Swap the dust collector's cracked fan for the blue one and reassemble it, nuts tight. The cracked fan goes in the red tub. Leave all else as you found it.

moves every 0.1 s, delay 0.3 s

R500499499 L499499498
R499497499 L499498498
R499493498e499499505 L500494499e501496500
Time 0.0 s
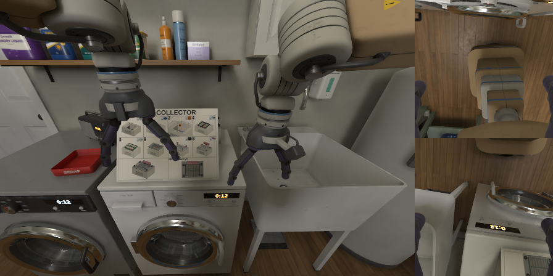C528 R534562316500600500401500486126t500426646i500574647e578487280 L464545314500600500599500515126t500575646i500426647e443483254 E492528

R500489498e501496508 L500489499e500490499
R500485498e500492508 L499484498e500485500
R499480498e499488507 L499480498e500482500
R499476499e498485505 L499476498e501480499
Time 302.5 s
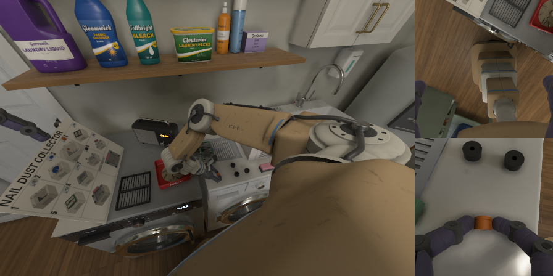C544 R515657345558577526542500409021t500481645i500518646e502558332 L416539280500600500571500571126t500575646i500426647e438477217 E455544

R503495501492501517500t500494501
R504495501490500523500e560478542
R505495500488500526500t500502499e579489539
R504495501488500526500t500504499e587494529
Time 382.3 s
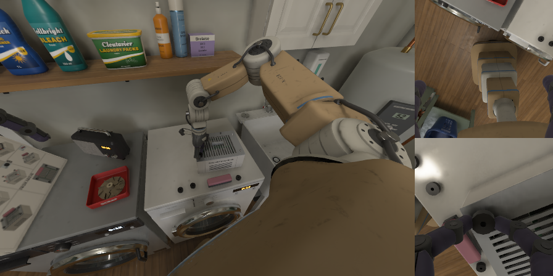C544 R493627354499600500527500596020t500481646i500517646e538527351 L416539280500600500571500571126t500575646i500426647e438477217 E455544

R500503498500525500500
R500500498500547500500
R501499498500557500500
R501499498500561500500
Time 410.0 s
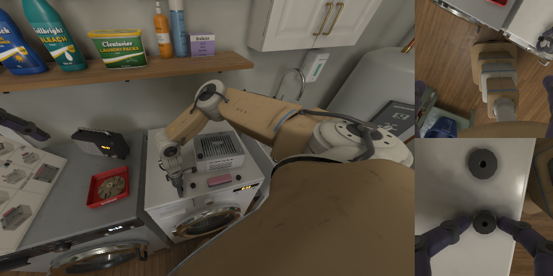C544 R469656325500600500528500404028t500477646i500522646e507549338 L416539280500600500571500571126t500575646i500426647e438477218 E455544

Rt500506498i500490496
Rt500510496i500483493
Rt500513495i500481493
hold
hold
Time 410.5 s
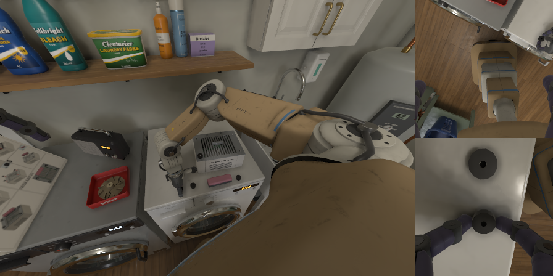C544 R469656325500600500528500404024t500479646i500520646e507549339 L416539280500600500571500571126t500575646i500426647e438477218 E455544

R500493498
R501486499
R504472503500497500500
R509460507500492500500
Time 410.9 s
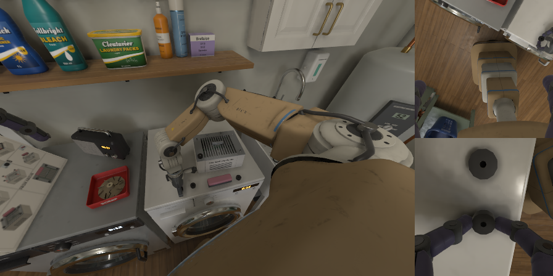C544 R469656325500600500528500404021t500480645i500518646e507549338 L416539280500600500571500571126t500575646i500426647e438477218 E455544

R515453513500488500500
R520452518500484500500
R525456523500481499500
R529461528500478499500e535466510
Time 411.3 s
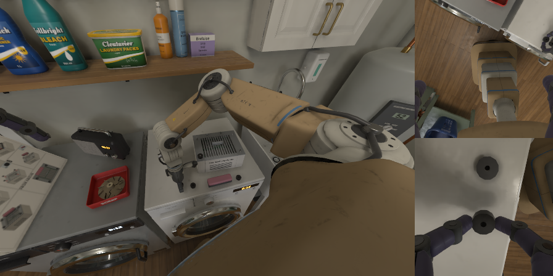C544 R471645327500600500534500406021t500480645i500518646e511541342 L416539280500600500571500571126t500575646i500426647e438477218 E455544

R532466531500476499500e539472509
R534470533500476499500e543485509
R536475535500475499500e543491507
R537479536500474499500e542497505
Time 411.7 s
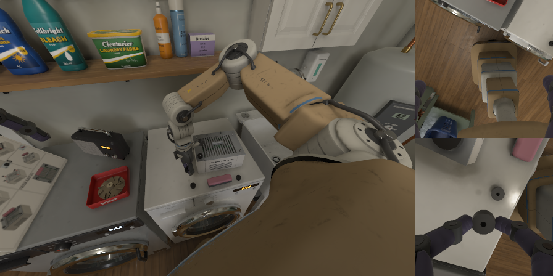C544 R481627337499600501558501418021t500480645i500518646e525526347 L416539280500600500571500571126t500575646i500426647e438477218 E455544

R538482537501472499500e539500503
R539485538501472499500e535498500
R538489537501472499500e528497498
R539492538501471499500
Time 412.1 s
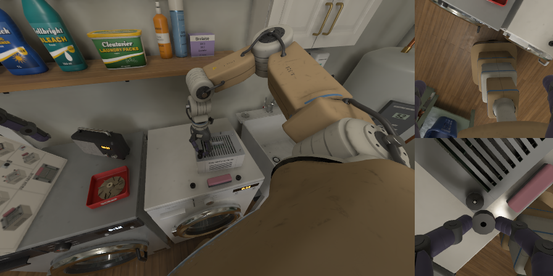C544 R496616352499600500583501445021t500480645i500518646e544521350 L416539280500600500571500571126t500575646i500426647e438477217 E455544

R539495538501472500500e521504498
R539497539501471500500e516507499
R539500539501470499500e510509500
R539503538501470499500e502510502
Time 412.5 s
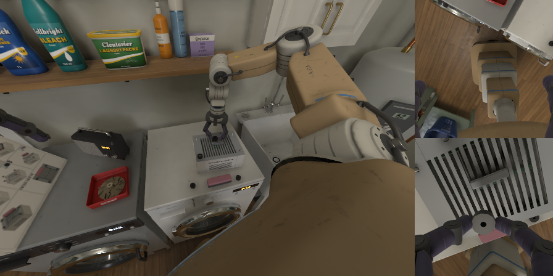C544 R513612369499600500599501484021t500480645i500518646e559521350 L416539280500600500571500571126t500575646i500426647e437477217 E455544

R533508532501473499500e499510502
R526512525502477499500e495511503
R514514514502485500500e495512503
R505512503
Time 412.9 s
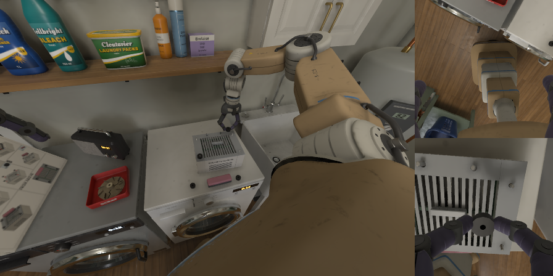C544 R530613387499600499596501527020t500481645i500517646e564524349 L416539280500600500571500571126t500575646i500426647e437477217 E455544

R500506498
hold
hold
hold
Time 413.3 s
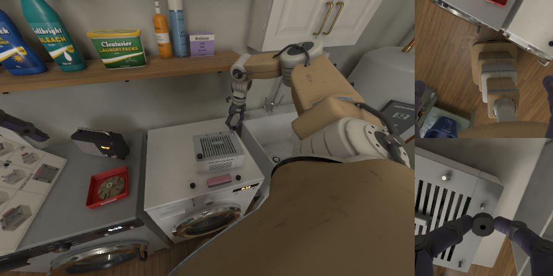C544 R537619394499600500588501548020t500481645i500517646e564528350 L416539280500600500571500571126t500575646i500426647e437477217 E455544

hold
R499507500500500499500
R498514502
R498511501
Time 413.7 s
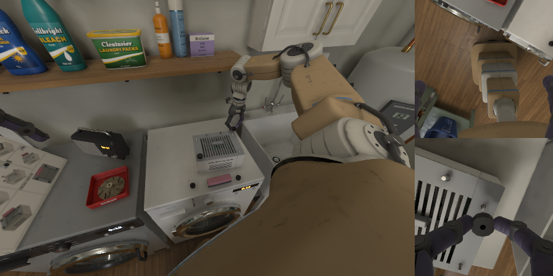C544 R537619394499600500588501548020t500481645i500517646e564529350 L416539280500600500571500571126t500575646i500426647e437477217 E455544

R499504499500500500500e495510502
R500502498e495509501
R501504497e496506501
R500504498e495503501
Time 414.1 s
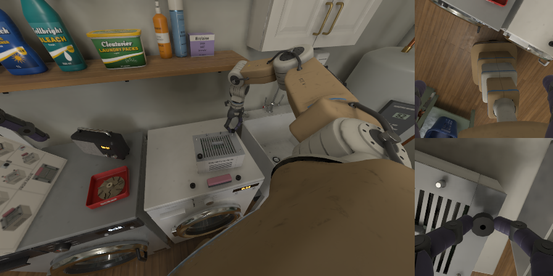C544 R536624395500600500588500548020t500481645i500517646e561531351 L416539280500600500571500571126t500575646i500426647e437477217 E455544

R500503498
R500501498
hold
hold
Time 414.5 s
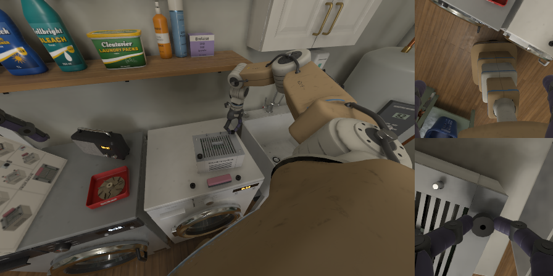C544 R536626395500600500588500548020t500481645i500517646e560533351 L416539280500600500571500571126t500575646i500426647e437477217 E455544

R501501498
R501504498500504500500
R501502498500525500500
R500499498500547500500
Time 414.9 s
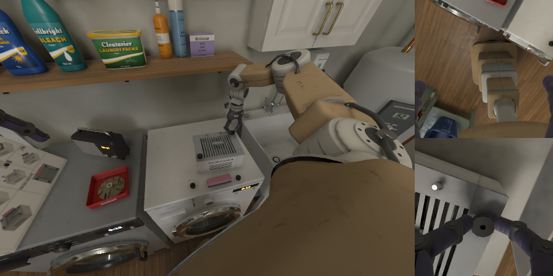C544 R536627395500600500588500548020t500481645i500517646e560534351 L416539280500600500571500571126t500575646i500426647e437477217 E455544

R500498498501558500500t500513495i500484494
R500498498501559500500
R499498498500560500500
R499498498500560500500
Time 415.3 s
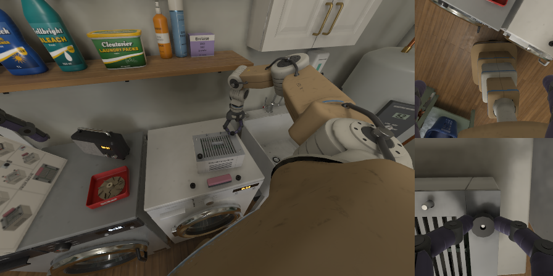C544 R536628395500600500600500502020t500481645i500517646e561536352 L416539280500600500571500571126t500575646i500426647e437477217 E455544

R498499499500560500500
R498498499500560500500e494504501
R498498499501559500500t500510496i500481493
R498498499501559500500e497500499
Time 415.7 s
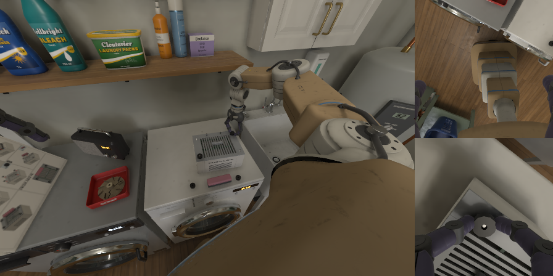C544 R537628395501600500564499423020t500482645i500519646e561539352 L416539280500600500571500571126t500575646i500426647e437477217 E455544

R498498499501561501500
R497498500501559501500e497499502
R498498501501559500500
R498498501501560500500e496499501
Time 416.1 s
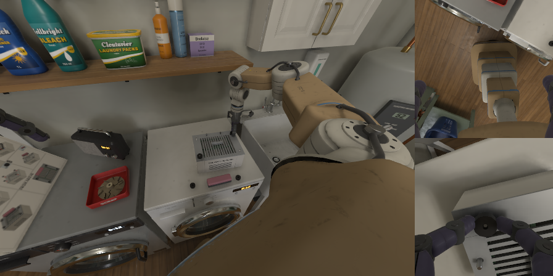C544 R537629395501600499480500402020t500483645i500520646e561540352 L416539280500600500571500571126t500575646i500426647e437477218 E455544

R498498501501560500500
R498498501501560500500t500509497i500479492e496502500
R499498501501559500500e496499501
R499498501501559500500
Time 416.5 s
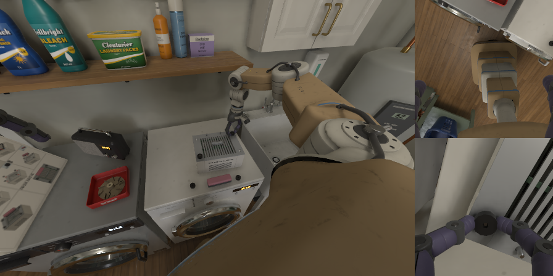C544 R537629395501600499411500454020t500483645i500519646e561540352 L416539280500600500571500571126t500575646i500426647e437477218 E455544

R500498501501560500500i500481493e497500500
R500498501501560500500e497499500
R500498501501561500500t500512495i500483493
R501498501501561500500e497500499
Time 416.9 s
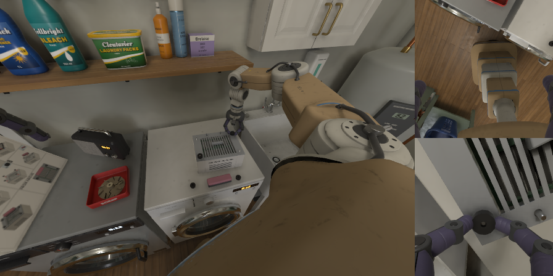C544 R536629395501600499408501539019t500481646i500517646e561540352 L416539280500600500571500571126t500575646i500426647e437477218 E455544

R501499500501561500500i500485494
R501498500501556500500
R501498500501535500500
hold
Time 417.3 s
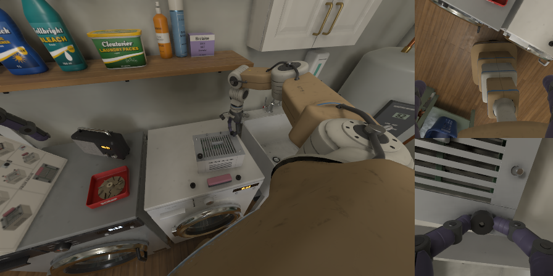C544 R536628395501600499475501597019t500480646i500516646e561540352 L416539280500600500571500571126t500575646i500426647e438477218 E455544

R501498499501502500500
hold
hold
R501498499500499500500t500510496i500489496
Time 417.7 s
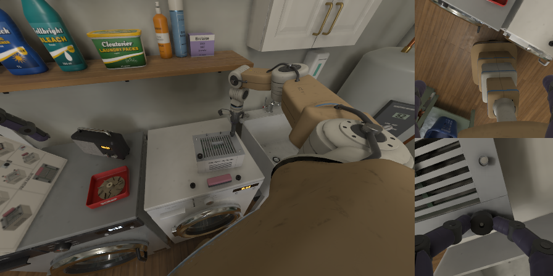C544 R536628395501600500517500599019t500480646i500516646e561541352 L416539280500600500571500571126t500575646i500426647e437477218 E455544

R501498499500498500500t500504499i500496499
Rt500499500i500501500
R500498499501494500500t500497500i500503500
R500498499501475500500t500496500i500505500e497495500
R501498498500455500500t500497500
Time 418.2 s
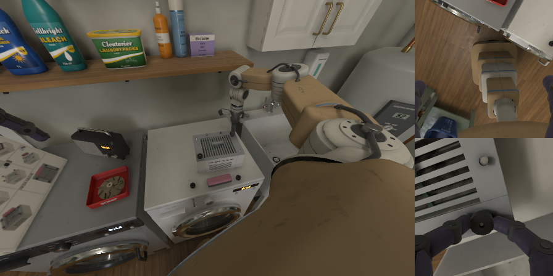C544 R536628395500600499516501599020t500479646i500516646e561541352 L416539280500600500571500571126t500575646i500426647e438477218 E455544

R500498498500446500500t500498500
R499498498500443500500i500503500
R499498498500441500500t500501500i500503500
R500498497500441500500t500501500i500503500e496493502
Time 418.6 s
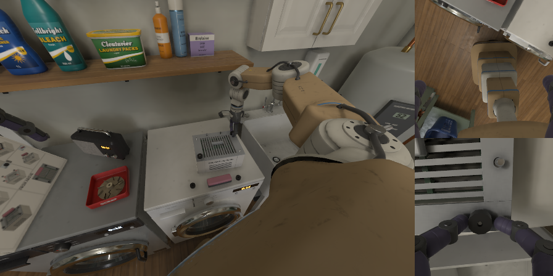C544 R536628395500600500481500598029t500474646i500520646e561539352 L416539280500600500571500571126t500575646i500426647e437477217 E455544

R500498498500442500500
R500498498500441500500i500502500
R500498498500443500500
R500498498500442500500e496501501
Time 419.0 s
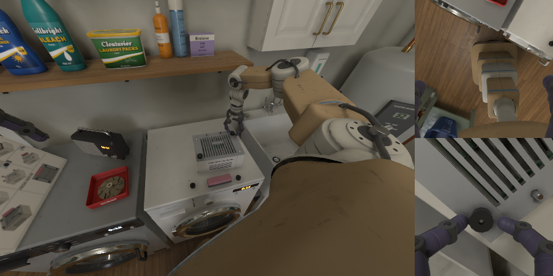C544 R536629395501600500413501550032t500475646i500523646e561537352 L416539280500600500571500571126t500575646i500426647e437477217 E455544

R500498498500441500500
R501498497500441500500e497501500
R500497498500441500500e497503501
R500498498500442500500
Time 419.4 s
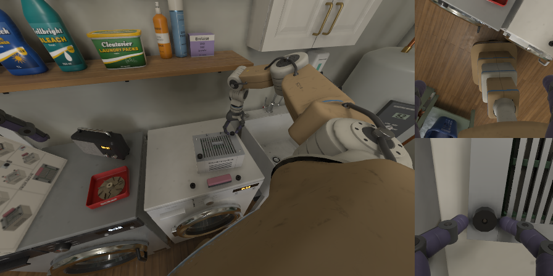C544 R536629395500600500406500466033t500475646i500525646e560536352 L416539280500600500571500571126t500575646i500426647e437477217 E455544

R501499498500441500500
R500498498500442500500e497503502
R500498497500441500500
R501498498500441500500
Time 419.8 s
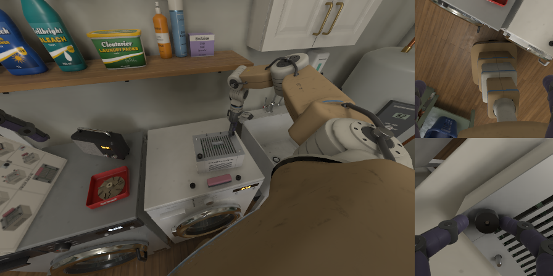C544 R536629395501600500466500406034t500475646i500525646e560536352 L416539280500600500571500571126t500575646i500426647e437477217 E455544

R500498498500442500500e496503501
R500498498500442500500
R501498498500442500500e497502501
R500497498500442500500
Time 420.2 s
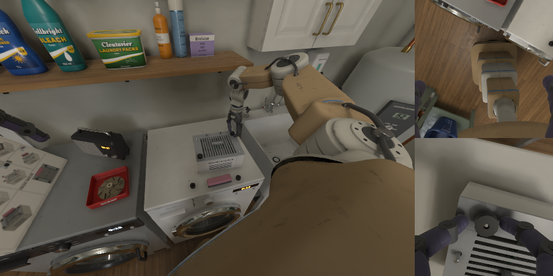C544 R536629395501600500551499414034t500475646i500525646e560535352 L416539280500600500571500571126t500575646i500426647e437477217 E455544

R500498498500442500500e497501501
R500498498500445501500 Le501503503
R500498497500466500500
R499497498500488500500
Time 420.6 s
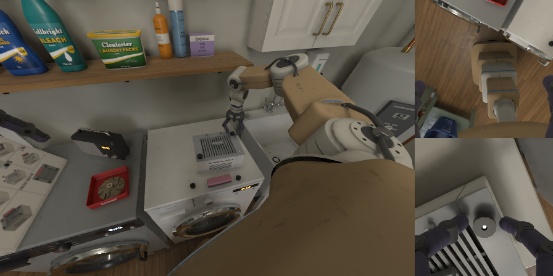C544 R536629395501600500598499482034t500475646i500525646e560536352 L416539280500600500571500571126t500575646i500426647e437477217 E455544

R500499498500498500500
hold
hold
hold
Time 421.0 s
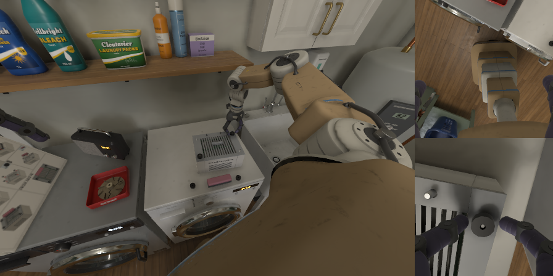C544 R536629395501600500594499534034t500475646i500525646e560534352 L416539280500600500571500571126t500575646i500426647e437477217 E455544

hold
R500497497
hold
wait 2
R500498497t500505500i500496500
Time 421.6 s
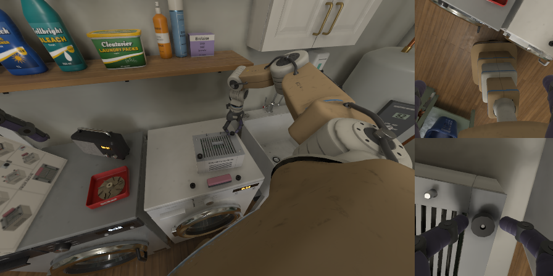C544 R536629395500600500594500534034t500475646i500525646e560534352 L416539280500600500571500571126t500575646i500426647e437477217 E455544

R500498495501500501500
Ri500496500
Rt500505500i500496500
Rt500505500i500496500
R500499498500504500500t500499500i500496500
R501499498500524500500t500504498i500494498
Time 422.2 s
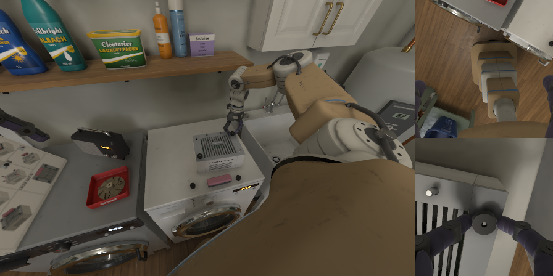C544 R536628394500600500594500534026t500479646i500522646e562534351 L416539280500600500571500571126t500575646i500426647e437477217 E455544

R501499498500546500500t500509496i500487495
R500498498500557500500t500514495i500481493
R500498498500559500500
R500498498500559500500
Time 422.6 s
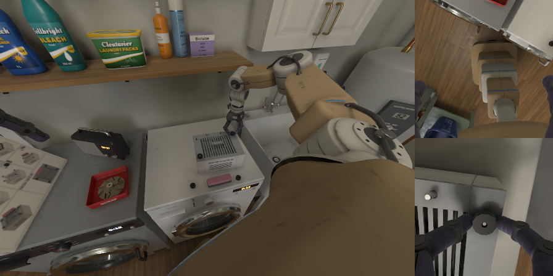C544 R536629394500600500598500520024t500480646i500520647e562535351 L416539280500600500571500571126t500575646i500426647e437477217 E455544

R500498498500559500500
R500498497500559500500i500482493
R500498497500559501500
R500498498500560501500e497502502
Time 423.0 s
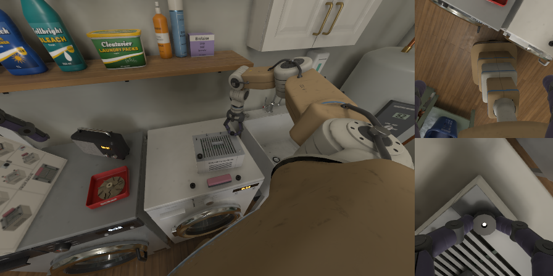C544 R536629394500600501579500438020t500482645i500519646e563538351 L416539280500600500571500571126t500575646i500426647e437477217 E455544

R500498498499558500500
R500498498499559500500e493499501
R499498498500560500500
R499498498500559500500e496501500
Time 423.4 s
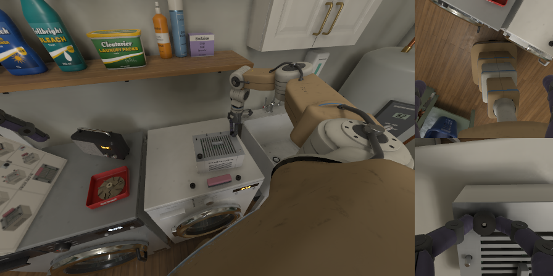C544 R536629394500600501503501400020t500482645i500518646e563540351 L416539280500600500571500571126t500575646i500426647e437477217 E455544

R500498498500558500500
R500498498500558500500e496501501
R500498498500560500500e496500501
R500498498500560501500
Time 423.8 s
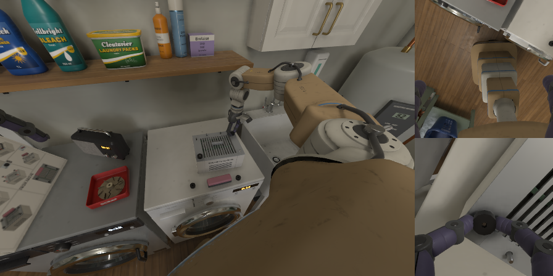C544 R536629394500600500424500435020t500482645i500518646e563540351 L416539280500600500571500571126t500575646i500426647e437477217 E455544

R500498498500558501500e498500501
R500498498500559500500
R500498498500559500500e497500500
R500498499500559500500
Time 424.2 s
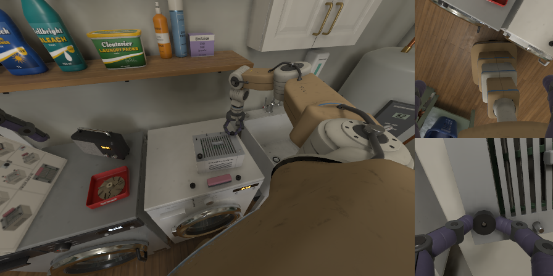C544 R536629394500600500401500517020t500482646i500518646e563540351 L416539280500600500571500571126t500575646i500426647e437477217 E455544

R500498499500560500500e495499501
R500498498500559500500
R500498498500555500500
R501498498500534500500
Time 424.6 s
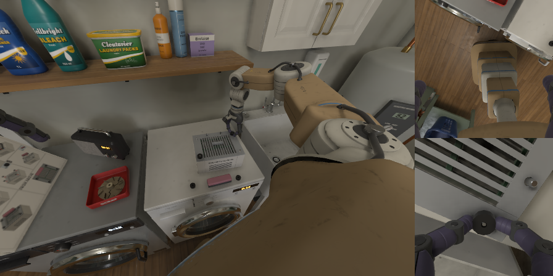C544 R536629394500600500450500587020t500482646i500518646e563540351 L416539280500600500571500571126t500575646i500426647e437477217 E455544

R501498498501512500500
hold
hold
Rt500510496i500487495
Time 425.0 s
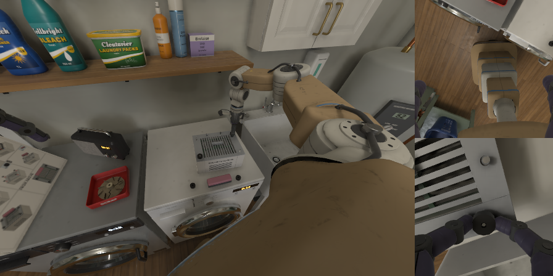C544 R536629394500600500521500598020t500482646i500518646e562541351 L416539280500600500571500571126t500575646i500426647e437477217 E455544

R500498498500499500500t500503499i500496499
Rt500499500i500501500
R500498498500494500500t500497500i500503500
R500498498500475500500t500495500i500505500
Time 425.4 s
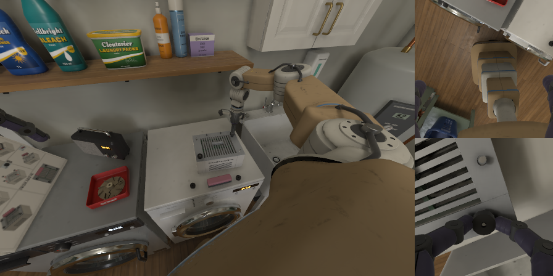C544 R536629394500600500522500597020t500481646i500518646e563541351 L416539280500600500571500571126t500575646i500426647e437477217 E455544

R500498498500455500500
R500498498501445500500i500502500
R500498498501441500500i500502500e497493501
R500498497500440500500t500499500
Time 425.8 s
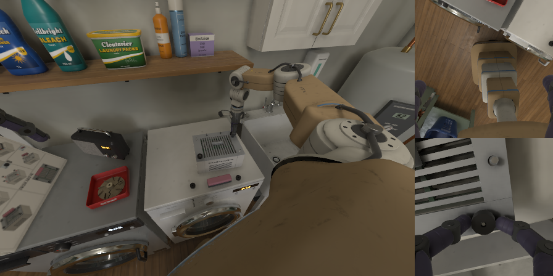C544 R536629394500600500497500600028t500477646i500522646e563541351 L416539280500600500571500571126t500575646i500426647e437477217 E455544

R500498498500441500500
R500498498500440500500
R500498498500441500500
R500498498501440500500
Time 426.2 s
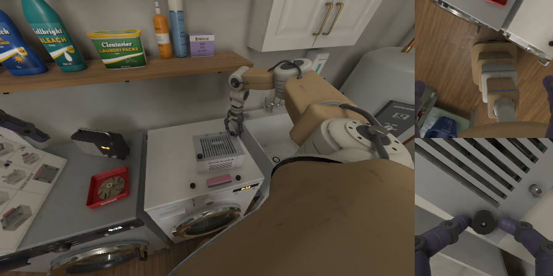C544 R536629394500600500421500562032t500475646i500524646e563538351 L416539280500600500571500571126t500575646i500426647e437477217 E455544

R500498497501441500500
R500498498501442500500
R500498498501440499500e496501501
R500498498500441499500
